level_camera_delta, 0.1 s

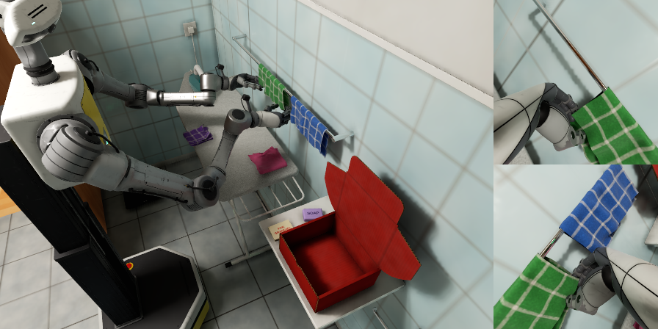R 102 749 1093, 41 20 89, 88 17 -44, 26, tips 15 30 134, 25 71 135, 7 71 135, -11 72 131. L 19 743 1270, 91 18 -38, -35 -18 -92, 26, tips 15 -29 134, 25 -72 136, 7 -72 135, -11 -73 131. Base. Camera 999, -4 70 71, 100 6 0

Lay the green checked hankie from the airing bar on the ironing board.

R501492500500500500501t500500500 L500491500500500500499t500500500i500500500r500500500 B500500500
